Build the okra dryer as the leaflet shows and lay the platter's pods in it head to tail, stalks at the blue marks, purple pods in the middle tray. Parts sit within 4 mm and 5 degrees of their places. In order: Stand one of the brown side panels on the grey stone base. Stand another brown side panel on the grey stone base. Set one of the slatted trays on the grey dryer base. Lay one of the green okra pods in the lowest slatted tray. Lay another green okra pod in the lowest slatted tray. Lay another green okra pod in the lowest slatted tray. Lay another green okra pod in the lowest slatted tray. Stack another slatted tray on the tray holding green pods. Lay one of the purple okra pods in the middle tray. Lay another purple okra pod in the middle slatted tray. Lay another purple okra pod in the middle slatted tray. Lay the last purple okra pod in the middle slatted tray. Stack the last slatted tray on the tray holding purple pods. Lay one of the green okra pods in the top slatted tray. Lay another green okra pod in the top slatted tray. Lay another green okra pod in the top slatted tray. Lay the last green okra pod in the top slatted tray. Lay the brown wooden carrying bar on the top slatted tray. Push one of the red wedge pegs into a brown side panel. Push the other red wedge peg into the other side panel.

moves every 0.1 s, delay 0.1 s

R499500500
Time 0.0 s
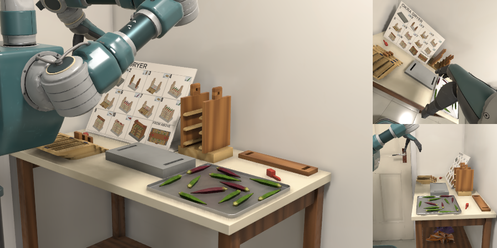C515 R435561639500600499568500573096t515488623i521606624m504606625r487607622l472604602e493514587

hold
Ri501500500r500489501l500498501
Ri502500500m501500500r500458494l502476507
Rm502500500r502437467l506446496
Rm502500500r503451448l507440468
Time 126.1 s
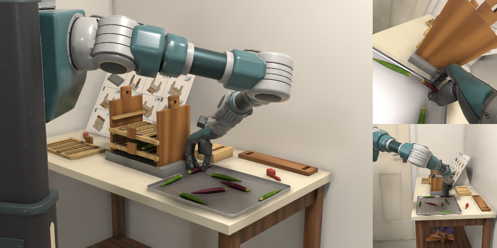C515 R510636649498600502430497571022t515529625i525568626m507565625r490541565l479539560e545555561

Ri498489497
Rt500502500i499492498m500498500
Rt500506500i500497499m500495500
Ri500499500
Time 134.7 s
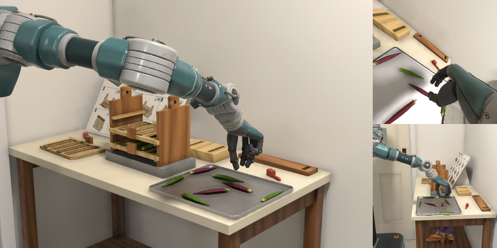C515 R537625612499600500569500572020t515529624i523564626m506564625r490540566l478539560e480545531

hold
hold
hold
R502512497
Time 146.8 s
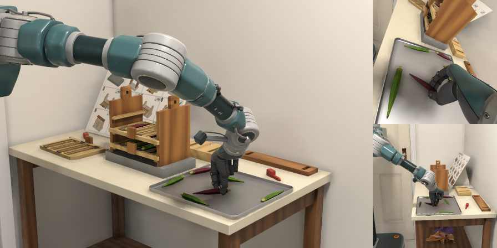C515 R522638608500600500473500596010t516531625i524557625m507556625r490540561l479539555e485543540

R497500500i499497499r500501498l500501498
R497486501
R495469504501499500500
R489450512501497499500r500501499l500501499
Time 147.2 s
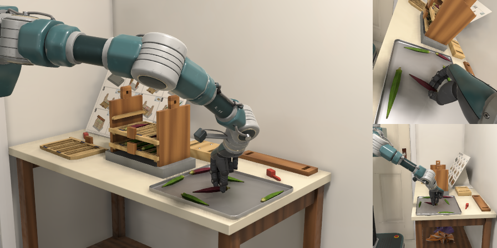C515 R522634609500600500473500596010t515532625i524557625m507556625r490541559l479540553e484542539

R483442519501495499500
R479440527500494498500
R477443530500493498500
R475445534501492498500
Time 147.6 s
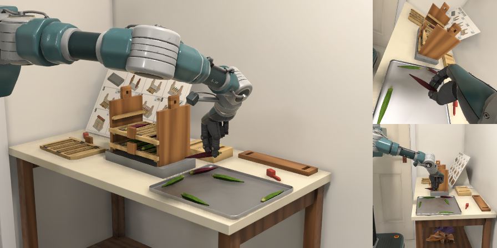C515 R516611618502600501466500594010t515532625i524557626m507556625r490542558l478541552e482537533

R474447535501492498500
R472448536501492498500
R470450538501492497500e507482518
R468454541502492496500e509481523
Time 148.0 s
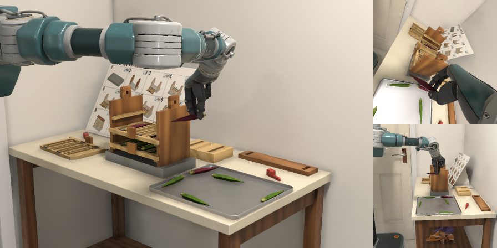C515 R504587635506600503454500589010t515532625i524557626m507556625r490542558l478541552e484531539

R466460543503492495500e509482527
R463474547503491495500e510486533
R460489550504491495500e510488539
R461509551504490496500t502509498i499496499r499501499e510495544
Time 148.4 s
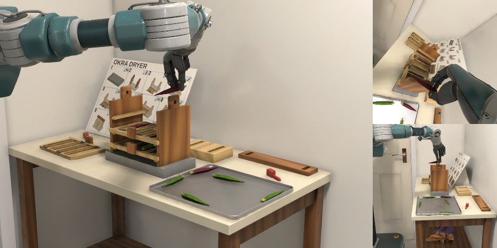C515 R490576655513599508443501582010t515532625i524557626m507556625r490542558l478541552e489524553

R463525548504490496500e508501544
R468539544504490497500e506508545
R472547539503491498500
R478552531503492498500
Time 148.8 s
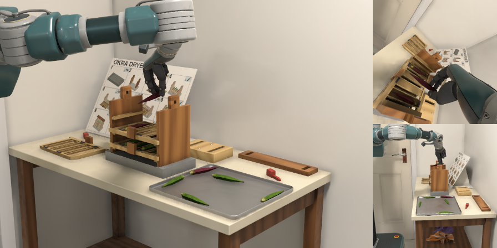C515 R477590674515598514432500573010t516532625i523558626m507556625r490542557l478541552e491526572

R483553524502494498500
R489544514502496499500
R494531506e500516511
R498516501e500507505
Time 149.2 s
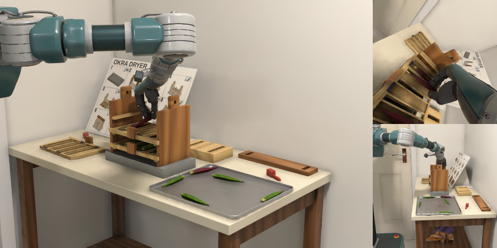C515 R472608681516597517427500569010t516532625i523558626m507556625r490542557l478541552e491535582

R498506500
hold
hold
R499502499500497498500
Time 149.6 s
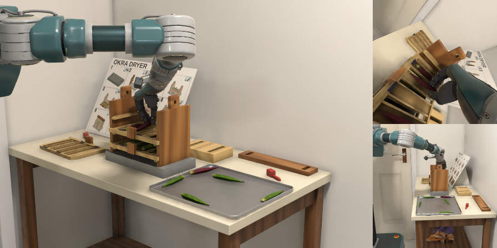C515 R472609681516597517427500569010t516532625i523558626m507556625r490542557l478541552e491535582

R499505499499495497500
R498505499499496498500
R498504500t500508498i499495498
hold
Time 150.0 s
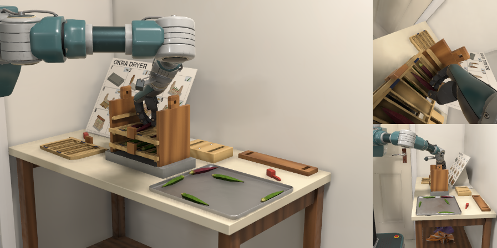C515 R472611681517597517424502565010t516532625i523558626m507556625r490542557l478541552e491536583

hold
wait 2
R498499499t500507498i500496499m500497499
R498498499t500502500i500499500m500499500
R499498500t500499500i500501500m500501500
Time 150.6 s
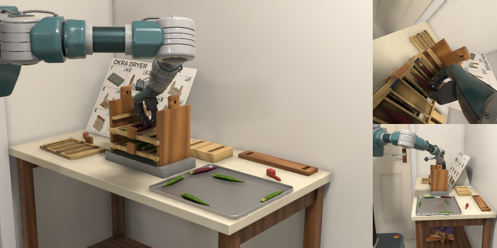C515 R472611681517597517424502565010t516532625i524558626m507556625r490542557l478541552e491536583

Rt500499500i499501500m500501500
Rt500498500i500502500m500502500
Rt500498500i500503500m500503500
Rt500496500i500505500m500507500r500499501l500499501
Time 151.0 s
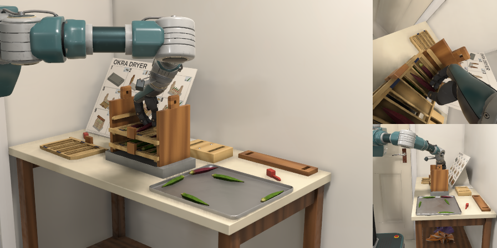C515 R472611681517597517424502565014t516530625i523560626m507558625r490542557l478541552e491536583

Rt500498500r500500502l500499504
Rt500500499i500503500r501497504
Rr500499506l500500503
hold
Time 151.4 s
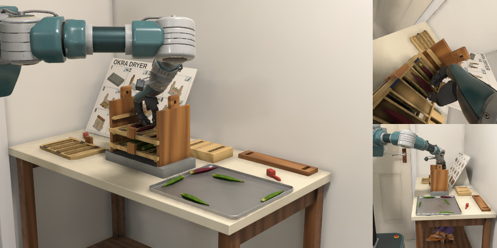C515 R472611681517597517424502565021t516528625i523564626m507565626r490540561l478540556e491536583

Rt499501500r500501503l500500502
Rr500500502
Rl501500501
hold
Rl501499501
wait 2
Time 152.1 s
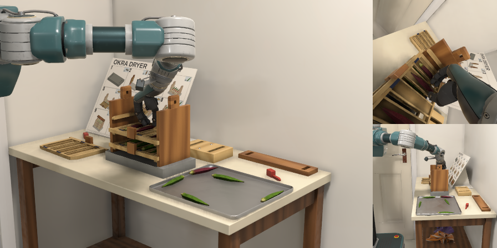C515 R472611681517597517424502565021t515529624i523565626m507565626r490540566l479540559e491536583

R502482499499500500500
R508463497498500501500l500500501
R523450493497501503500e500482489
R537450487495502505500e501485488
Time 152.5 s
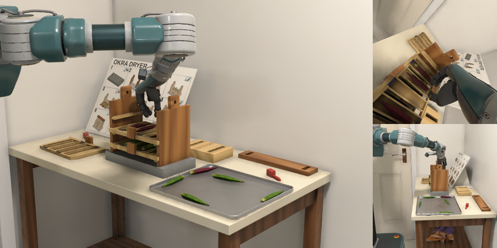C515 R476599679516598515424502565021t515529624i523565626m507565626r490540566l479539560e491531580

R548456478493504507500e500489485
R554467470493505507500e500493483
R555482462494506506500e500501480
R553493457495507505500e500503479
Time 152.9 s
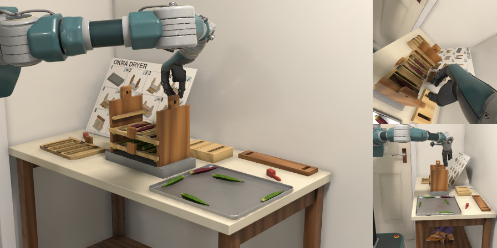C515 R498584667507600506428500570021t515529624i523565626m507565626r490540566l478539560e492528573

R545515456496508504500e500509479
R535533460496509504500e500514483
R522552469497509503500e500521486
R509562478498509502500e499524490
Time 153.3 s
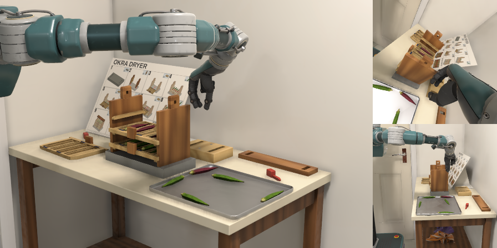C515 R512593652501600501436500577021t515529624i523565626m507565626r490540566l478539560e491532566

R497567488499508501500e499526495
R490565495500507500500e499524500
R489553499500505499500
R492536500
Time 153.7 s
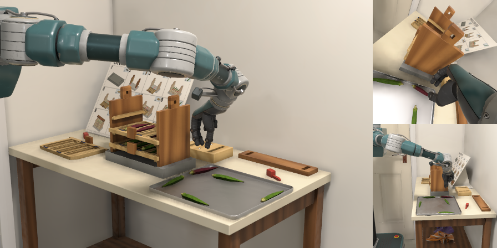C515 R511623647500600500446500584021t515529624i523565626m507565626r490540566l478539560e491543564

R496518501
R498506501
hold
hold
R499508499500501500500
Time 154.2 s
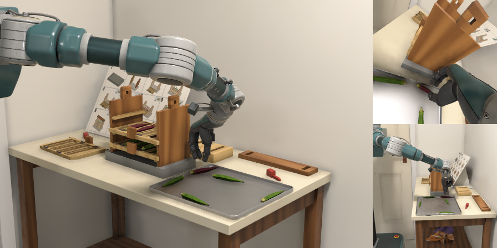C515 R511628647500600500446500584021t515529624i523565626m507565626r490540566l478539560e491546565

R499517500
R499520500
R499515500
R499507498
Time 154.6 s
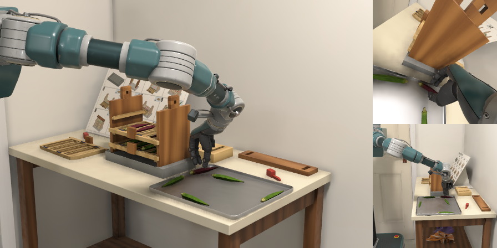C515 R511635647500600500447500585021t515529624i523565626m507565626r490540566l478539560e490550567

R500501498
R500500497
R500500497
R501501497
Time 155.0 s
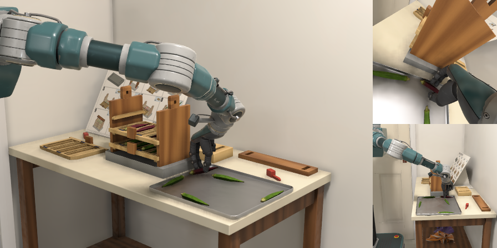C515 R511636646500600500447500585021t515529624i523565626m507565626r490540566l478539560e490550566

R501501497
R500504497
R501506496m499500500
R501507495
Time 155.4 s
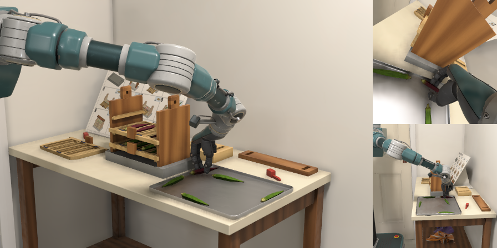C515 R512637646500600500447500585021t515529624i523565626m507565625r490540566l478539560e490551566

R501506495i501500500
R501506495
hold
Ri500499500
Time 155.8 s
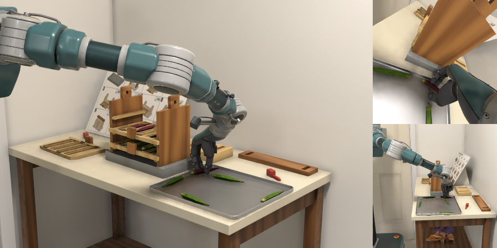C515 R512637645500600501447499585022t515529624i524566626m506566625r490540566l478539560e490551566

Rm500498501
Rt500503500m500500501
Rt500505500
Rt500505500
Rt500505500
Rt500505500
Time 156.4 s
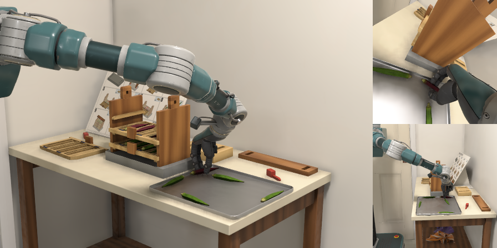C515 R512637645500600501447499585017t515534625i524566626m506566625r490540566l478539560e490551566

Rt500505500
Rt500505500
Rt500505500
Rt500501500i500498500m500499500
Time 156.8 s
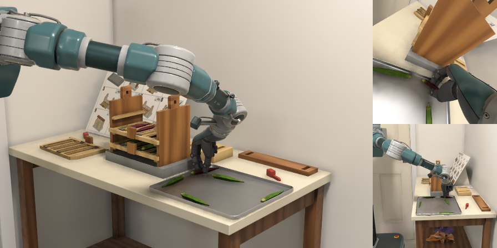C515 R512637645500600501447499585011t515540625i524566626m506566625r490540566l478539560e490551566

Rt500504498i499496499m500497499r500500499l500500498
Rt501504498i499495499m500496499r500500497l501500497
hold
Rr500500497l501500497
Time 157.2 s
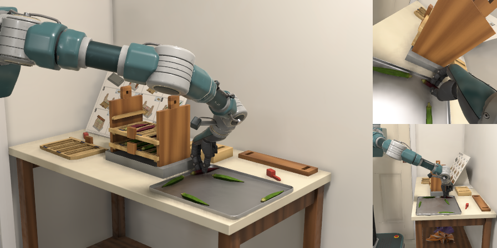C515 R512637645500600501447499585006t515543623i523565625m506565624r490540564l479540558e490551566

Rt500502499r500500497
Rl500500498
Rr500500497l500500498
Rr500501498l500501498
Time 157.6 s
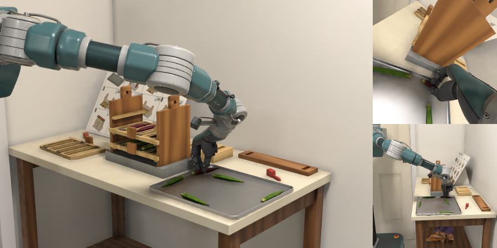C515 R512637645500600501447499585006t515544623i523564625m507565624r490540560l479540554e490551566

R500503496r500501498e501498503
R500490496l500501499e501491498
R499472497r500501499l500501499e502484493
R497450501499499500500i500498499e502476490
R494438502498498501500t500501500r500501499
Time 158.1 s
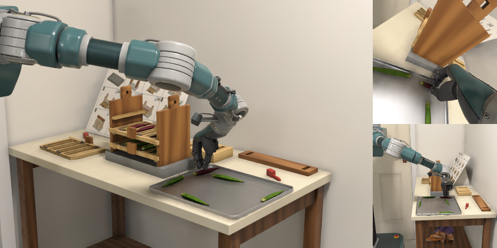C515 R513630644500600500447500585002t516545622i523561625m506563624r490541558l478541553e491545562

R493433503498497502500t499495502i501500501m500500501r500499508l501498507
R493433503498497503500t499498502i501499501m500497501
R491433504497496503500i500497501
R488434507496496503500i500495500m500496500e500475506
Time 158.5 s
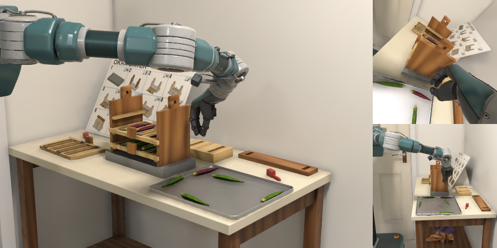C515 R511602645497600498444500583003t515542624i524560625m506561625r490540565l479539559e491535559

R480438513496496504500i500495500m500495500e501473514
R482459512496497503500i500494500m500495500e501483514
R490484506i500494500m500495500
Rm500495500
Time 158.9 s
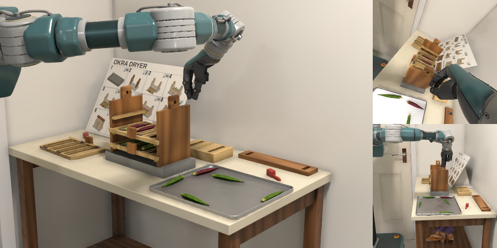C515 R504581650493599492439502579000t515543624i524554626m506555625r490540566l479539559e491528563

Rt501502499i499498499m500499499
R499499499t501507497i499496498m500498498r500500498l500500499
R498499500t501506498i499497499m500499499r500500497l500500497
R500501499t501504499l500500498
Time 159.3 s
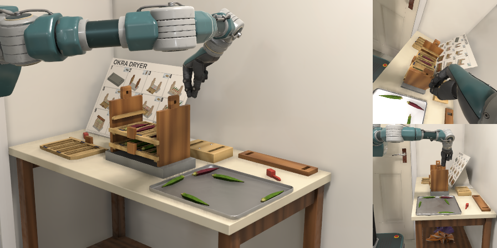C515 R505582649493599492439502579000t515544624i524552625m507554625r490540565l479539559e491528563

R508511492501501499500t501499500i500501500m500502500r500500499
R517522485t500492500i500508500m500507500r500500502l500500502
R518536484502501498500t500486500i500508499m500510500
R514546489503501497500i500512500m500509500r500500502
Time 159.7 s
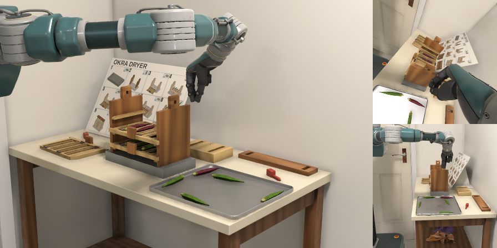C515 R509588645494600493440502580003t515539624i524556625m507558625r490540564l479539558e491532561

R506555495504501497500i500507500l500500501e500519498
R500559500504500497500e501521505
R497558504503499497500i500501500m500500501e501521511
R496554505503498497500
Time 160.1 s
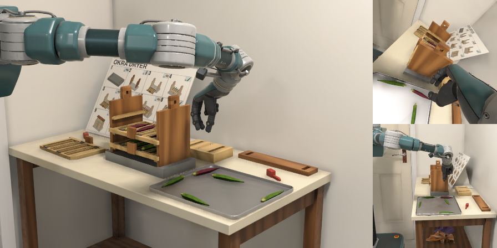C515 R512611644498600498441500580020t515529624i524564625m507565625r490540566l479539559e491540562

R496542504
R497530501
R498514500
hold
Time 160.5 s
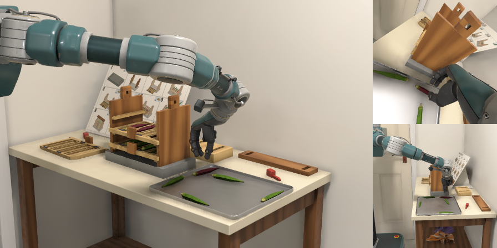C515 R512628645499600500439500580020t515529624i524565625m507565626r490540566l479539560e491546565

hold
R499498500
hold
hold
hold
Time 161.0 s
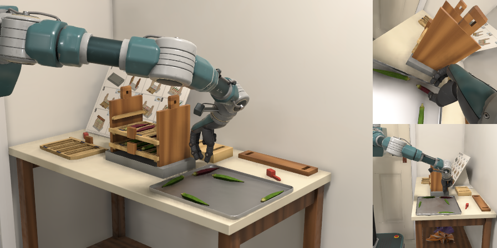C515 R512628645500600500439500580020t515529624i524565625m507565626r490540566l479539560e491546565

R499499500
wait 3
R499512501
R499524501500499499500
R499527501
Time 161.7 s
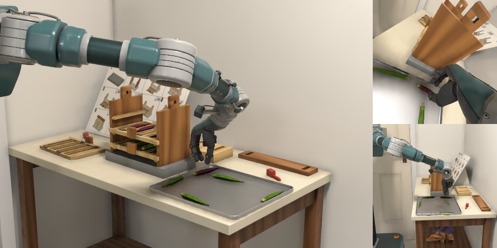C515 R512633645500600500439500579020t515529624i524565625m507565626r490540566l479539560e490549567

R499520501500499500500
R498510500e499505507
hold
hold
